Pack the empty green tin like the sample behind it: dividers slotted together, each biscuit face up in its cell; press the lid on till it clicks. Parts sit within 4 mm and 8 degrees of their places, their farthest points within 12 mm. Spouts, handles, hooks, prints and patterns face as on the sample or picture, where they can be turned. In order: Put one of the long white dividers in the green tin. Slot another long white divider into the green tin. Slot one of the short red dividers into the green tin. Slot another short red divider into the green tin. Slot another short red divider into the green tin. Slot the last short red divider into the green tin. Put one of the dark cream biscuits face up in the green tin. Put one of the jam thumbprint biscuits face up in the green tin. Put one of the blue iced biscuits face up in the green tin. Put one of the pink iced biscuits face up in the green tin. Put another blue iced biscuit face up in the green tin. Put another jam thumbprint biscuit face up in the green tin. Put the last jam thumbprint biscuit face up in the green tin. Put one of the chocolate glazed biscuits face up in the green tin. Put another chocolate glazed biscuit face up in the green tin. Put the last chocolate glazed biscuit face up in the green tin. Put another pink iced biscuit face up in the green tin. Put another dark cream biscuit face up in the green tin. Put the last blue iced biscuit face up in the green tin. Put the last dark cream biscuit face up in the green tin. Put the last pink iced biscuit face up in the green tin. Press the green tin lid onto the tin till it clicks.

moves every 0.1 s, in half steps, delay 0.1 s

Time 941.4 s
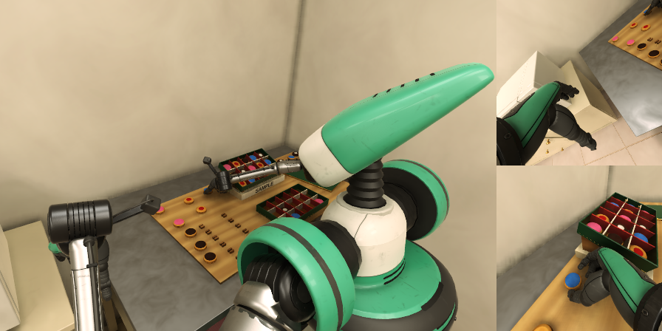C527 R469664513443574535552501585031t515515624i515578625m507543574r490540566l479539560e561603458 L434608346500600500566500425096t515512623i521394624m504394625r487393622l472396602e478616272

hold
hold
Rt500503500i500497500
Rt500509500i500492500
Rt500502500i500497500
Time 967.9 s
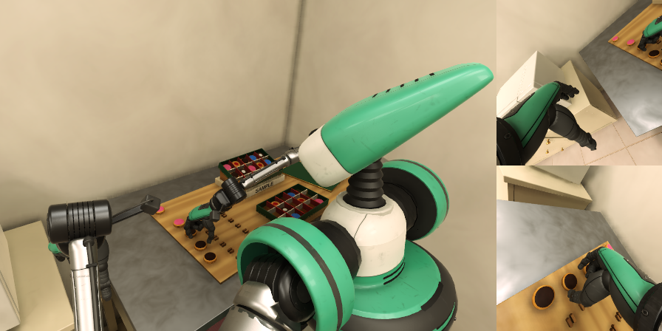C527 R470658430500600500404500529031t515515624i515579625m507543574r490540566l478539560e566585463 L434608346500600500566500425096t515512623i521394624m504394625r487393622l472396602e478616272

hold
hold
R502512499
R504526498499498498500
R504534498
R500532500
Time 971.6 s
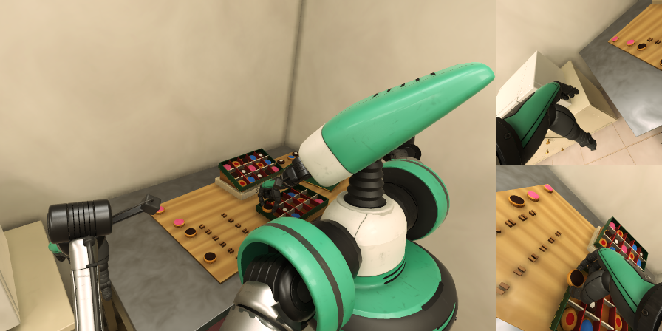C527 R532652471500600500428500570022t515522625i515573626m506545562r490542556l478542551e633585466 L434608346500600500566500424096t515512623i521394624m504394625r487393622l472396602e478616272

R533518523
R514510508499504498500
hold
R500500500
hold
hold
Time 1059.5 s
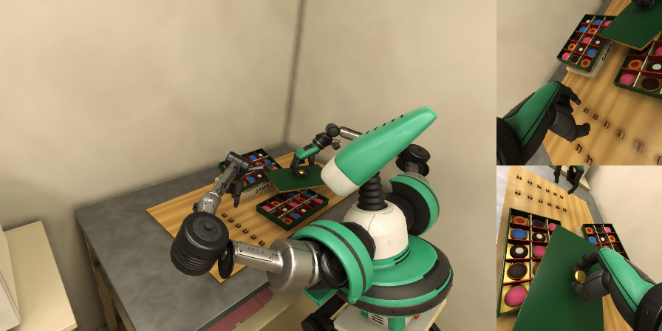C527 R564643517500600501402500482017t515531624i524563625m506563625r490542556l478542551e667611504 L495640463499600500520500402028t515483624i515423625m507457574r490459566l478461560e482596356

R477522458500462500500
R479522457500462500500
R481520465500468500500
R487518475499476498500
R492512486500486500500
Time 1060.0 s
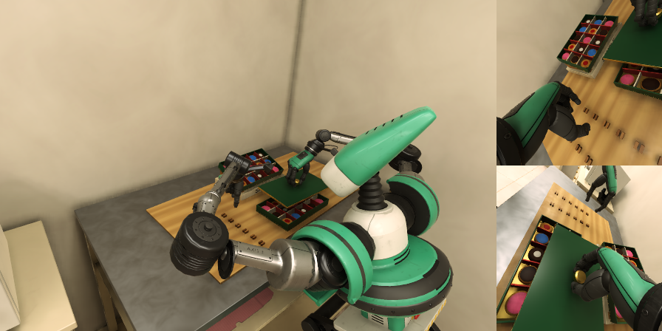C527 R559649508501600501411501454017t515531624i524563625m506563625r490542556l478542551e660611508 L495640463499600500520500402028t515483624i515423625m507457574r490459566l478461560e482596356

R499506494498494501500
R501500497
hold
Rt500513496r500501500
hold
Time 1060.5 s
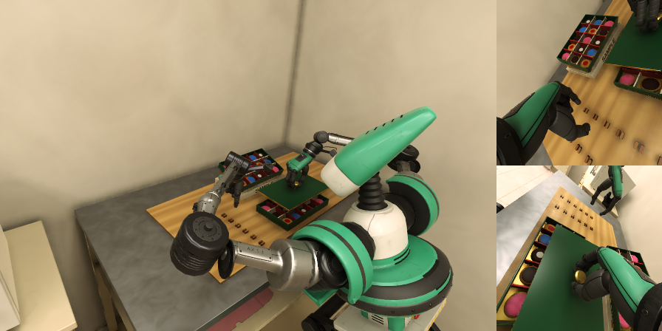C527 R559649507500600500412500452017t515531624i524563625m506563625r490543556l478542551e660611508 L495640463499600500520500402028t515483624i515423625m507457574r490459566l478461560e482596356

hold
R499500485502498499500
R494504469
R492506456504498498500
R491506455
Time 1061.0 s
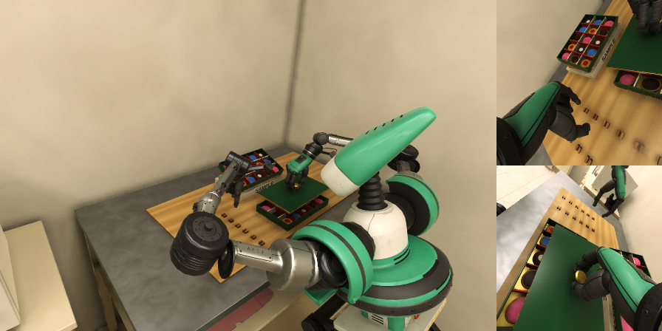C527 R558650502501600501413501451017t515531623i524563625m506563625r490543556l478542551e659611508 L495640463499600500520500402028t515483624i515423625m507457574r490459566l478461560e482596356

R493506454501500497500e494488501
R494508455501500497500
R494510464
R496514475502498499500
R498510488
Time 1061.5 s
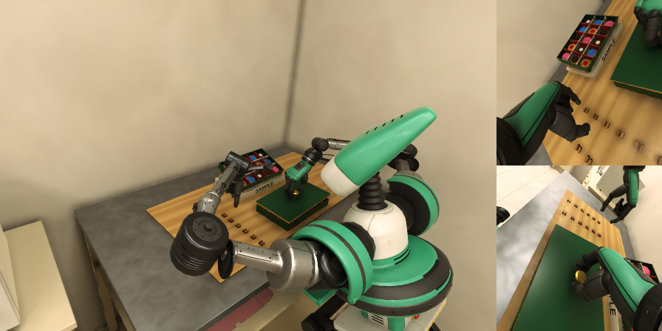C527 R556653493503600502413504451017t515531623i524563625m506564625r490543556l478542551e658609508 L495640463499600500520500402028t515483624i515423625m507457574r490459566l478461560e482596356

R499504494500500500500
hold
R502498499
hold
hold
R500498500
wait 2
R500500500497500504500
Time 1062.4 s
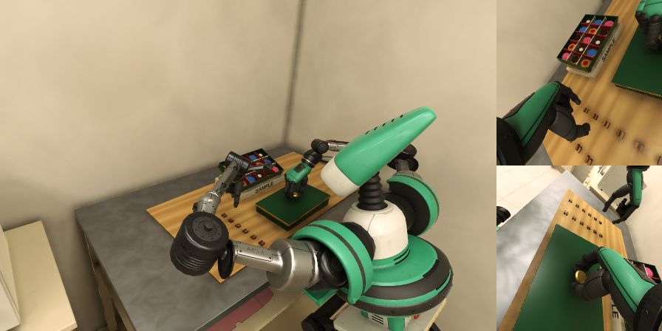C527 R556654492503600502413504451017t514531623i524563625m506564625r490543556l478542551e658610508 L495640463499600500520500402028t515483624i515423625m507457574r490459566l478461560e482596356

R502502499497502506500
R502508499496502505500
R502512499
hold
R500504500
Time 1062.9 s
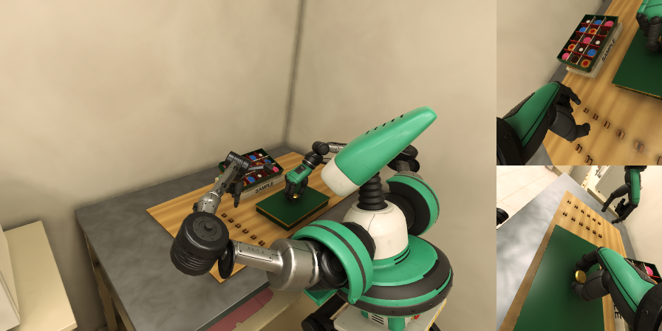C527 R556655492500600500413500451017t514532623i524563625m506564625r490543556l478542551e659611508 L495640463499600500520500402028t515483624i515423625m507457574r490459566l478461560e482596356

hold
hold
hold
R500504500
R500510500
R500516500
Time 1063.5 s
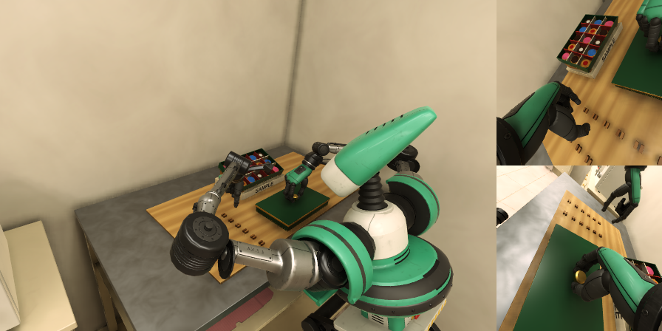C527 R556656492500600500413500451017t514531623i524563625m506563625r490543556l478542551e659611508 L495640463499600500520500402028t515483624i515423625m507457574r490459566l478461560e482596356

R500522500
R500528500
R501532502t502514496i499494498
R501532502
hold
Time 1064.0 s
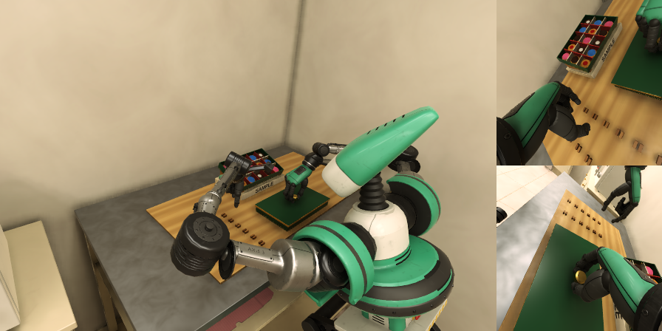C527 R556656492499600501412500452017t514531623i524562624m506563625r490543556l478542551e659612508 L496640462499600500520500402028t515483624i515423625m507457574r490459566l478461560e482596356

hold
R501536502
R501540502
hold
R497502504 L497504504
hold
L497500504
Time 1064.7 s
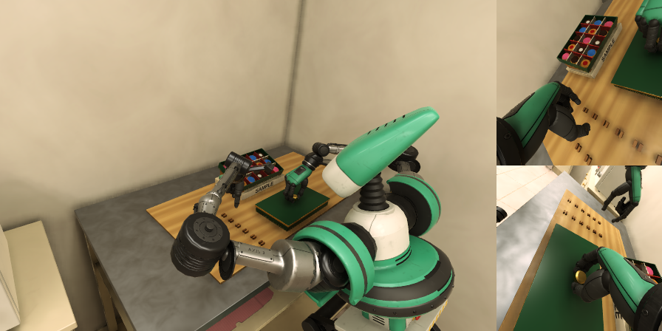C527 R556656492500600500413500451017t514531623i524563624m506563625r490543556l478542551e659612508 L496640462499600500520500402028t515483624i515423625m507457574r490459566l478461560e482596356

hold
hold
R503500501501502502500
R505496502500502504500
Rt501514496i499492498m500493497
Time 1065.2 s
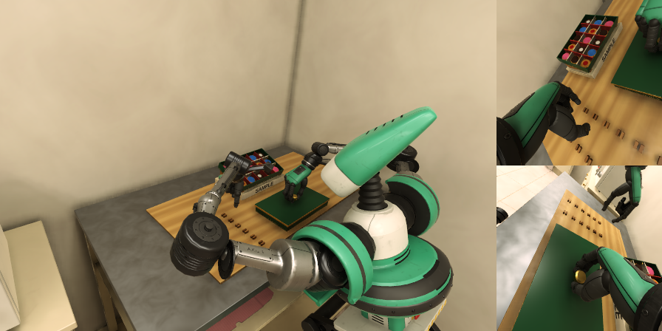C527 R556656492500600500412500452016t515532623i524563625m506563625r490543556l478542551e660612508 L495640463499600500520500402028t515483624i515423625m507457574r490459566l478461560e482596356

hold
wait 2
R500500500
R502502499
hold
hold
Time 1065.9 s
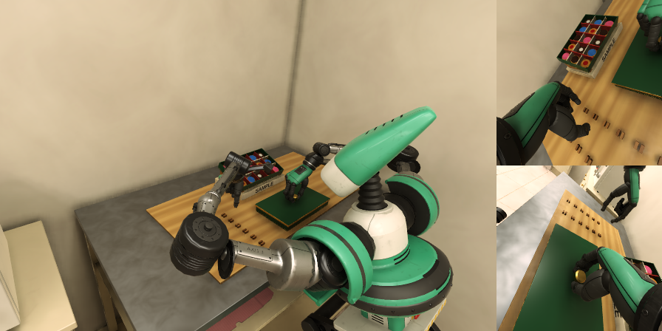C527 R557656492498600500412499452016t515532623i524563625m506564625r490543556l478542551e660612508 L495640463499600500520500402028t515483624i515423625m507457574r490459566l478461560e482596356

R500504500500500500500t500507498i499496499m500496498
Rt501500500i501500500m500499500
Rt500499500i500501500m500501500
Rt500498500i500502500m500502500
Rt500497500i500503500m500503500
Rt500496500i500504500m500503500
Rt500489501i500511500m500510500r500498503l500499503
Rt500485501i500513500m500512500r500497504
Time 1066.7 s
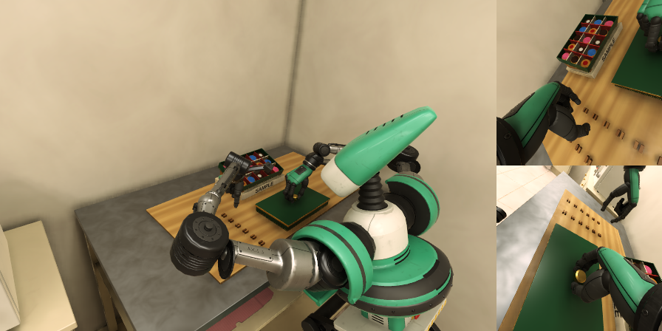C527 R556656492498600500412499452024t515529623i524568625m506568625r490543557l478541551e660612508 L495640463499600500520500402028t515483624i515423625m507457574r490459566l478461560e482596356

Rt500484502i499512501m500511500r500498507l501498506 L500500500
Rt500485501i499504500m500503500
Rt500487501i500499500m500498500r500500504l500500503
R503504501i500497500l500500502
R503496501t500484500i500504500m500505500r500500502l500500502
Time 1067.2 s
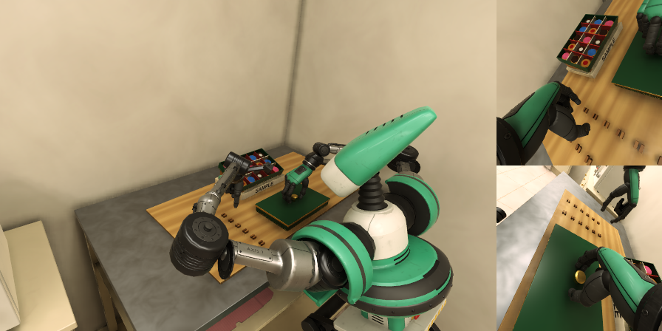C527 R556656492498600501412499452046t515516624i524577625m506576625r490540564l478540558e660612508 L495641463499600500520500402028t515483624i515423625m507457574r490459566l478461560e482596356

R503482501t500481499i500509500m500510500
R500460500t500489499
R500438500t500502500
R501426497t500508501e491474500
R501424497e491470496
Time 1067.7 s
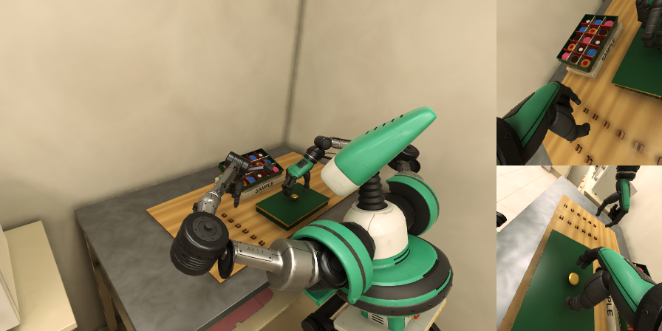C527 R557645492498600500412499452066t515504624i524585625m506585625r490540566l479540559e660609508 L495641463499600500520500402028t515483624i515423625m507457574r490459566l478461560e482596356

R499434498
R500452500t500502500
R500468500
hold
R502496499
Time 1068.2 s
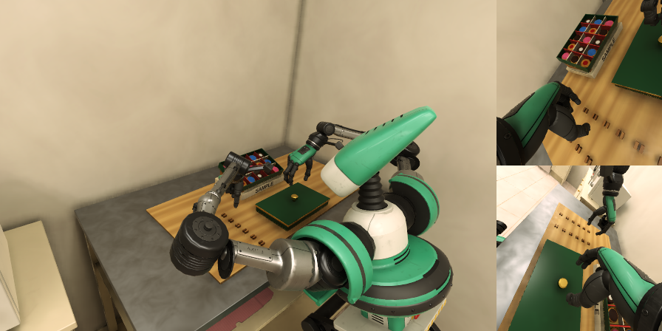C527 R556634492498600500412499452062t515508624i524585625m506586625r490540566l479540559e658605507 L495641463499600500520500402028t515483624i515423625m507457574r490459566l478461560e482596356

hold
hold
R500500500
hold
hold
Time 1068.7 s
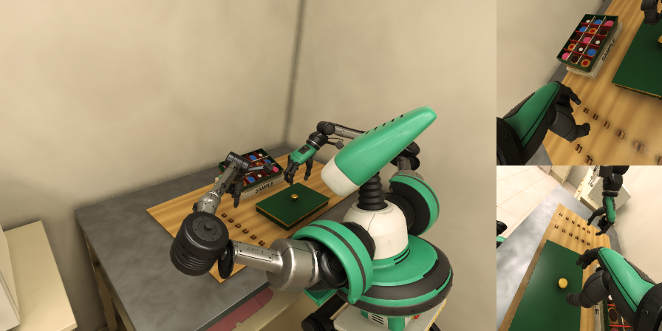C527 R557634492498600500412499452062t515508624i524585625m506586625r490540566l479540559e658606507 L495641463499600500520500402028t515483624i515423625m507457574r490459566l478461560e482596356

hold
hold
